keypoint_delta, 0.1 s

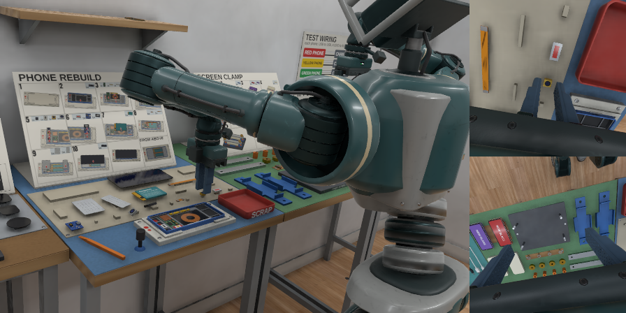R 343 189 1204, 0 100 0, -74 0 -67, 110. L -33 430 1036, 1 100 0, 67 -1 -74, 21. Base. Camera 460, 4 31 95, 99 -11 0

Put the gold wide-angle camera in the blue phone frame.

R500500500 L500502500499500500499500500 B500500500
